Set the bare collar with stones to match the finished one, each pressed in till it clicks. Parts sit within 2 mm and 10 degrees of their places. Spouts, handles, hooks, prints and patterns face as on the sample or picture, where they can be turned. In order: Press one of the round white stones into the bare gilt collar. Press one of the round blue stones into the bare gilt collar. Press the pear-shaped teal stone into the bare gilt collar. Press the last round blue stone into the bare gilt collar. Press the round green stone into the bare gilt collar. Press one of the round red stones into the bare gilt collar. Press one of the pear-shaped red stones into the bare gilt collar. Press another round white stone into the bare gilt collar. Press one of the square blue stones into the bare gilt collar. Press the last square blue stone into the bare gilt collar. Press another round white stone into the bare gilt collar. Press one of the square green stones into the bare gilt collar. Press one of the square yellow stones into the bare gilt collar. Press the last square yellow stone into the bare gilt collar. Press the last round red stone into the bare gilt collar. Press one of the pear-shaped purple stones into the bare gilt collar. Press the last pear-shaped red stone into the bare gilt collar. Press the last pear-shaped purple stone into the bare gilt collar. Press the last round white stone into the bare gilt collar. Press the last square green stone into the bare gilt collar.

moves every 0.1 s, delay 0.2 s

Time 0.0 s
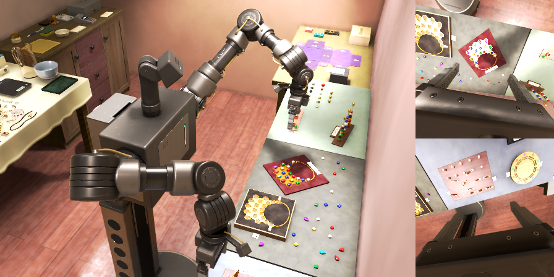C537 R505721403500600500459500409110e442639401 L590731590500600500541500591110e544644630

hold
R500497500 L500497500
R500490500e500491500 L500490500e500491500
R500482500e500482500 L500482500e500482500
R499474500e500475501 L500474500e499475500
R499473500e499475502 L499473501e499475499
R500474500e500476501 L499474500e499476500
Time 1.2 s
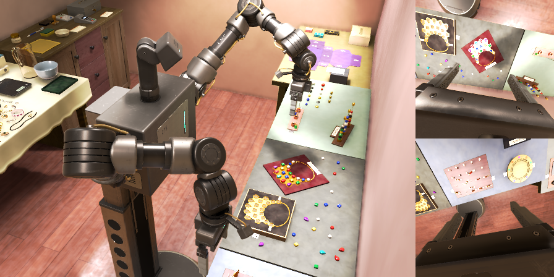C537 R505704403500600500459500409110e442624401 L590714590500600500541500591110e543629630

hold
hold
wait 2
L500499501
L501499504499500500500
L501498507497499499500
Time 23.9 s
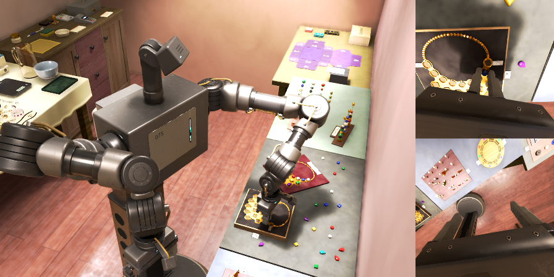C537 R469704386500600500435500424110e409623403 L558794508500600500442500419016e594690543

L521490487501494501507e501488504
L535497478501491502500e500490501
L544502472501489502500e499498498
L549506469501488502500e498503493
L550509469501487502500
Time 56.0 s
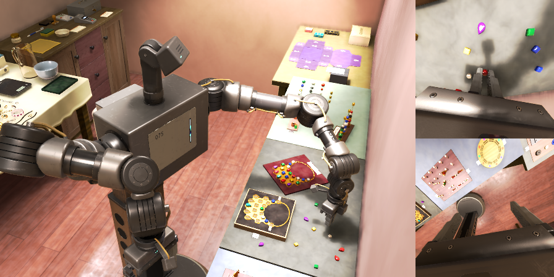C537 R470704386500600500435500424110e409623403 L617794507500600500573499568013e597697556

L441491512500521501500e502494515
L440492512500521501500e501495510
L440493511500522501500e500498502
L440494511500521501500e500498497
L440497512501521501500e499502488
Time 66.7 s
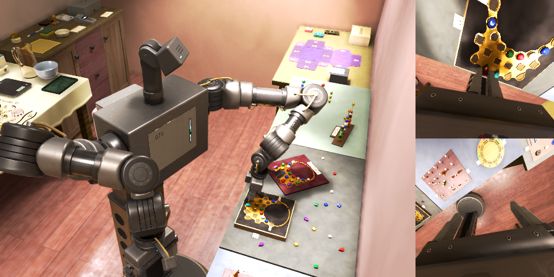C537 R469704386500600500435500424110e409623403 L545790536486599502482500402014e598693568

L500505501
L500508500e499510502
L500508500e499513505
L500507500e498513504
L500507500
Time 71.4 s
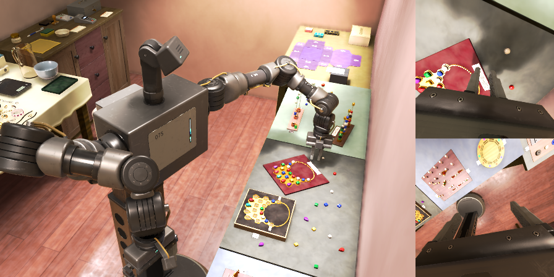C537 R469704386500600500435500424110e409623403 L628794604499600498598501480022e579692626

L519511515502485499500
L510508509501491499500
hold
hold
hold
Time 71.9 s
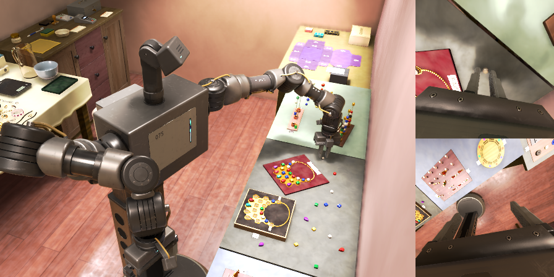C537 R470704386500600500435500424110e409623403 L639798613500600499600500505022e585696617

hold
L501505499501502500500
L502509499501504500500
L501508499
L500504499
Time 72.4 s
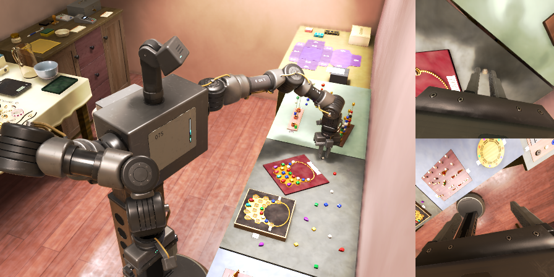C537 R469704386500600500435500424110e409623403 L639799613500600500600500503022e585696616

L500501500
hold
hold
L500500500500500500479
hold
hold
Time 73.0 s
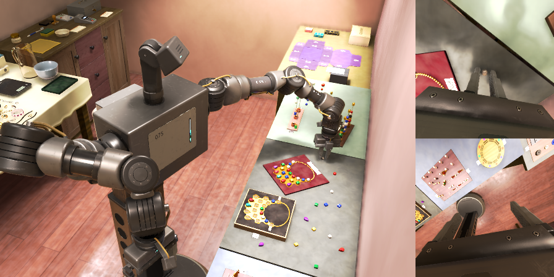C537 R469704386500600500435500424110e409623403 L639801612500600500600500501022e586697615

hold
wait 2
L499492500
L498485498500501500500
L493482491500505500500
L485484482500511500500
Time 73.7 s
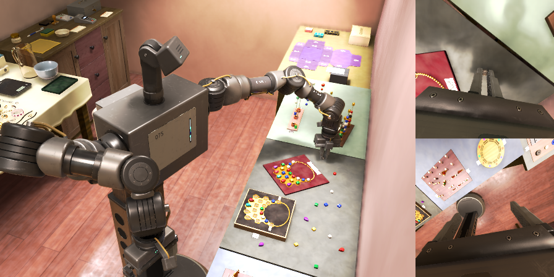C537 R470704386500600500435500424110e409623403 L639800612500600500600500501013e586697615

L475487471500517501500
L467488462500523501500
L463490457499526501500
L462492457499527500500
L462494456499528500500e500494502
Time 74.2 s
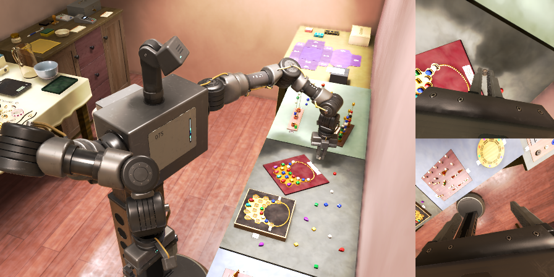C537 R469704386500600500434500424110e409623403 L630793602500600501598500480013e582692622

L462494456500527501500
L462495455500527501500
L462496455500528501500
L463496456499528501500
L462496456499528501500e515497477
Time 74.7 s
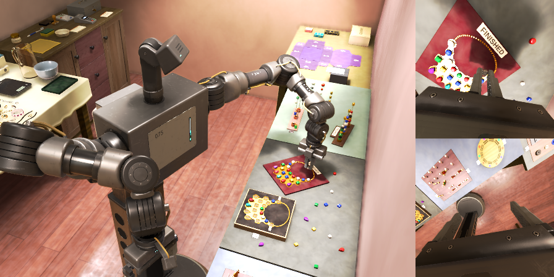C537 R469704387500600500435500424110e409622402 L612789580500600500578500437013e582690623

L462497457500527500500e516496471
L463497456500527500500e518497465
L462498456500528501500e518499459
L462499455500528501500e519499453
L463500457500527500500
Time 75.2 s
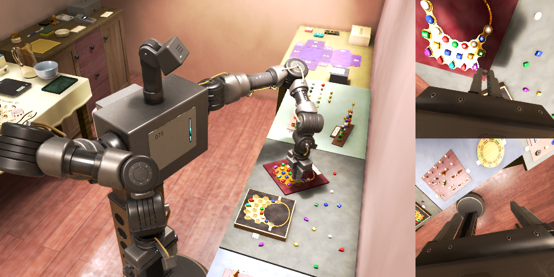C537 R469704386500600500434500424110e409623403 L594788558501600500541500409013e589689611

L466502461500525500500
L472504468499521501500
L479506476499515501500
L489507487499508500500
L496507496500503500500
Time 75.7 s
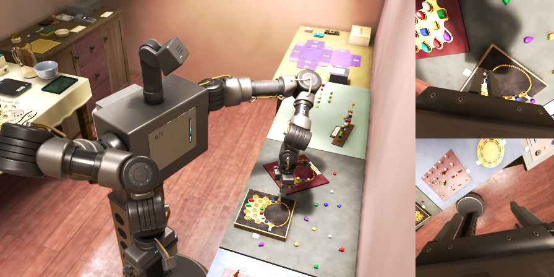C537 R469704386500600500435500424110e409623403 L577788538500600500497500400013e596690587

hold
hold
hold
hold
L500504500500499500500
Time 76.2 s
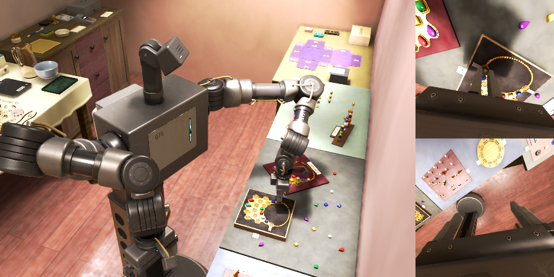C537 R470704386500600500435500424110e409623403 L574791534500600500490500401013e597692582

L500508500
L500509500
L500507500
L500507500
L500507500
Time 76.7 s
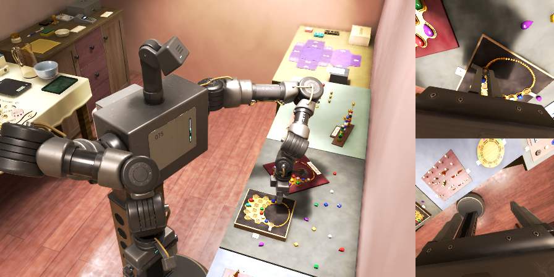C537 R470704386500600500435500424110e409623403 L574793534500600500491500400013e597693582

L500509500
L500511500
hold
hold
L500504500
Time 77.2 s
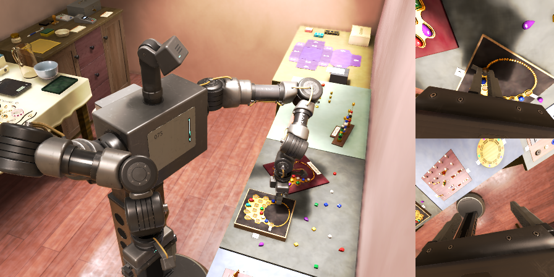C537 R469704387500600500435500424110e409623403 L574794535500600500491500400013e597695582

L500500500
Le501495498
L500499500500500500510
L500499500500500500503
hold
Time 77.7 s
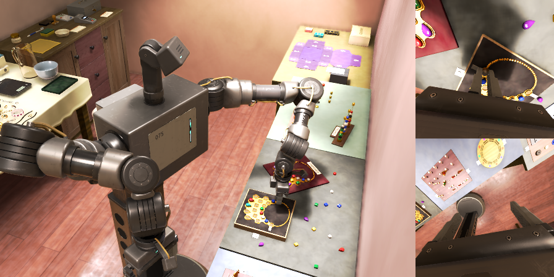C537 R470704386500600500435500424110e409623403 L574794535500600500491500400013e597694582

hold
hold
hold
L499500500
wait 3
L500494500
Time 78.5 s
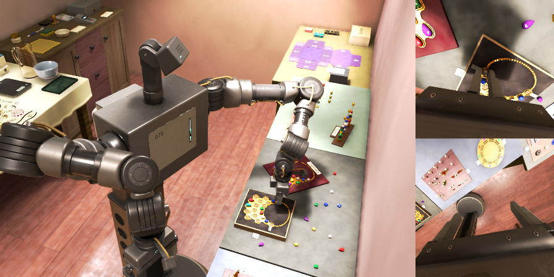C537 R469704386500600500435500424110e409623403 L574794534500600500491500400016e597693581

L502488500500499500500
L511486500500496500500
L522490501500493500506
L536497502500490500500
L547502503500487500500
L552507503500485500500
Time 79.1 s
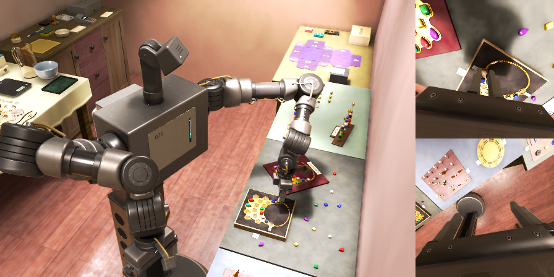C537 R469704386500600500435500424110e409623403 L578790535500600500496500400016e597690584

L553508503500485500500
L552510503500485499500
L552510502500485499500
L549511502500485499500
L546511502500486500500
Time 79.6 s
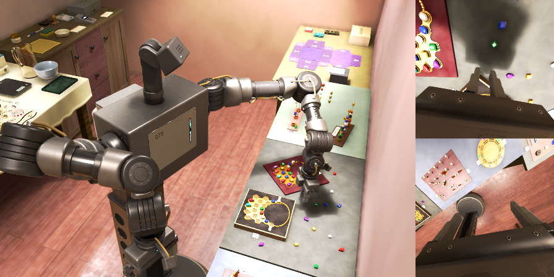C537 R470704386500600500435500424110e409623403 L602792536499600500520500402022e596691588

L539510502500488499500e502505485
L529508501500491499500
L516504501500495499500
hold
hold
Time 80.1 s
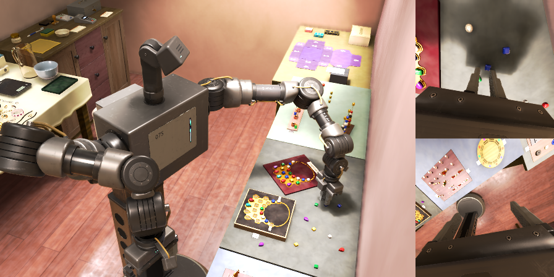C537 R470704386500600500435500424110e409623403 L623798538500600500541500409022e597694582

hold
hold
L499502498500499500500
L498504496
L498506497
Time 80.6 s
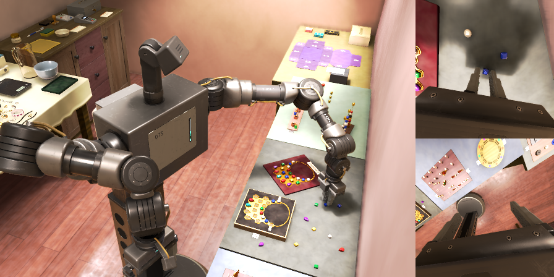C537 R469704386500600500435500424110e409623403 L625798538500600500542500409022e597694581

L499507499
L500506500
hold
L500501500
hold
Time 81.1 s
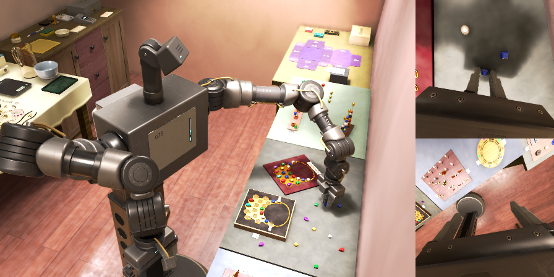C537 R469704386500600500435500424110e409623403 L624801537500600500543500410022e597696580

L500500500500500500479
hold
hold
hold
hold
hold
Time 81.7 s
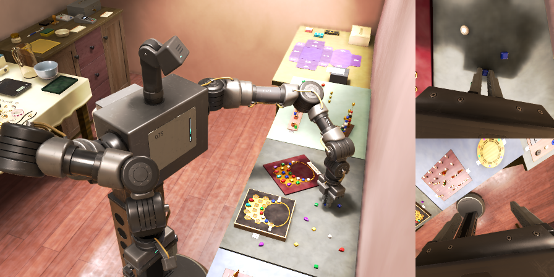C537 R469704386500600500435500424110e409623403 L624801537500600500543500410013e597696579

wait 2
L499492500
L498485500
L490481499500503500500
L478483499500507500500
L464485497500512500500
L453488496500515500500
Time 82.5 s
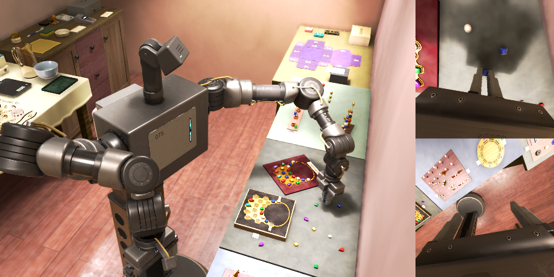C537 R470704386500600500435500424110e409623403 L622796536500600500541500409013e597694582

L447489495500516501500
L446491496500516501500e500493503
L446492496500516501500
L445493496500517501500
L445495496501517501500
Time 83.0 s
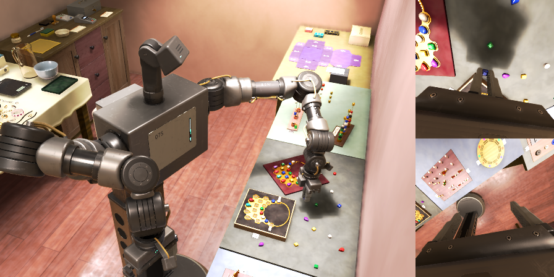C537 R469704386500600500434500424110e409623403 L598790534500600500516499401013e596690587

L444496496501517500500
L445496495500516500500
L445497495500516501500e502503467
L448499495500516501500e502503461
L451501496500516500500
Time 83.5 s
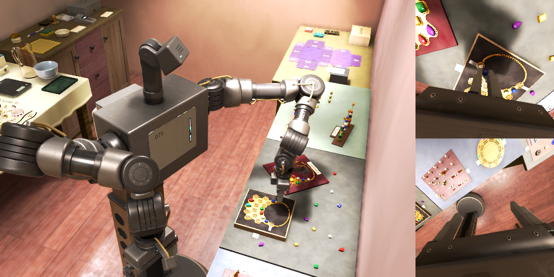C537 R469704386500600500435500424110e409623403 L571787531501600500488500401013e598690580

L460504497500514500500
L470508498500510501500
L485508499500505501500
L494507500
L500504501
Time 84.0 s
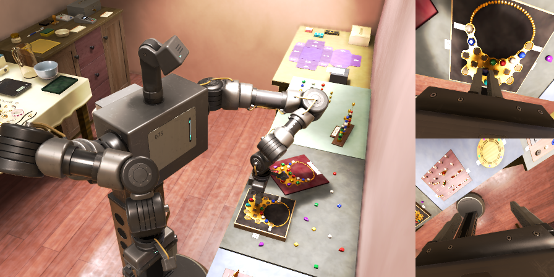C537 R469704386500600500435500424110e409623402 L551789529500600500466500406013e598694561

L501502501500500500500
hold
hold
L500503500
L500507500500501500500
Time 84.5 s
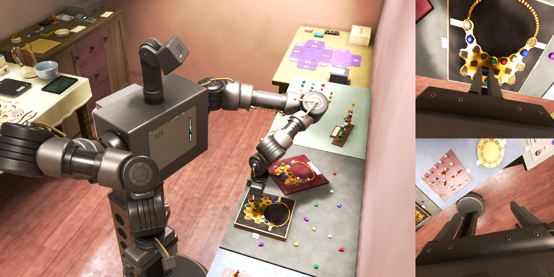C537 R469704386500600500435500424110e409623402 L551791530500600500465500406013e597696560

L500509501
L500508500
L500507500
L500507500
L500508500
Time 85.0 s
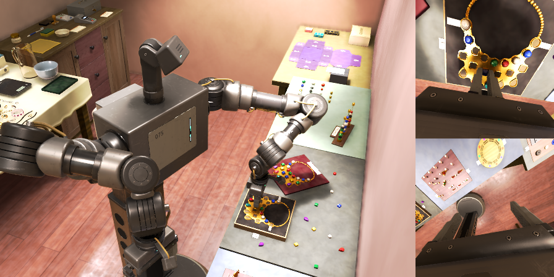C537 R470704386500600500435500424110e409623402 L551794530500600500464500407013e597699560

L500510500
hold
hold
L500504500
L500500500
hold
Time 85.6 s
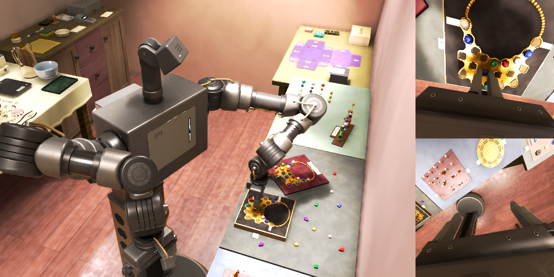C537 R469704387500600500435500424110e409623402 L551794530500600500464500407013e597700561

L500499500500500500510
L500499500500500500503
hold
hold
hold
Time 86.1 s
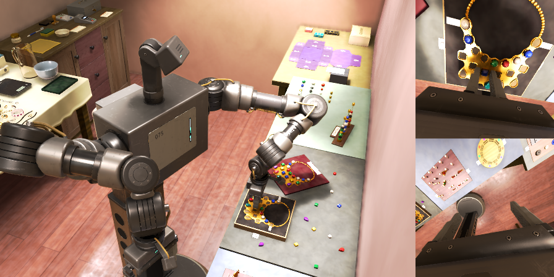C537 R469704386500600500434500424110e409623403 L551794530500600500464500407022e597699560

hold
hold
L500494500
L501488500500499500500
L510486500500496500500
L522488501500491500506
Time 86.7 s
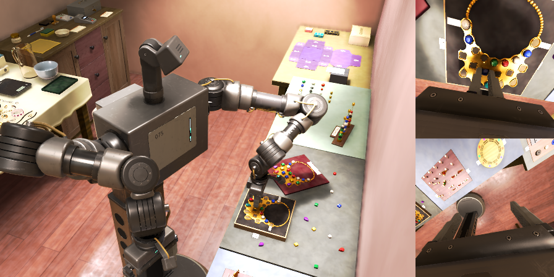C537 R469704386500600500435500424110e409623402 L551793530500600500464500407016e597699560

L538492502500486500500
L549497504500483500500e501486542
L556501504500481500500
L557503503500480500500
L556504502500480500500
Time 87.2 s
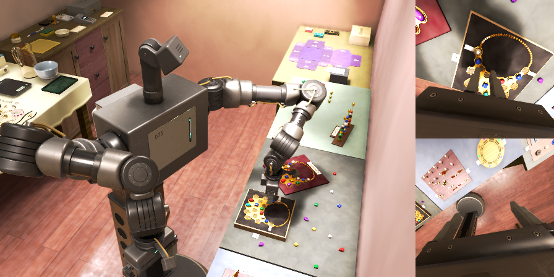C537 R469704386500600500435500424110e409623402 L567789531500600500484500401022e598692573

L556505503500480499500
L555505503500480499500
L557506503500480499500
L556507503500480500500
L556508504500481500500e501502494
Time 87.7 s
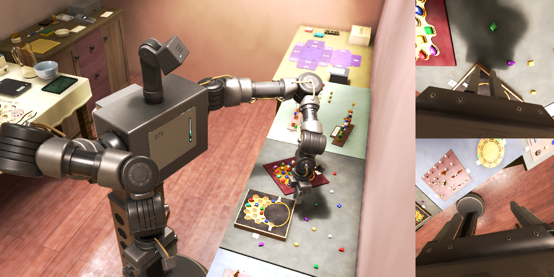C537 R469704386500600500434500424110e409623402 L595791533500600500518500402022e597691585

L556508503500481499500e502504488
L556507502500481499500e502505483
L553508502500480499500
L550509503500480499500
L541509502500483499500
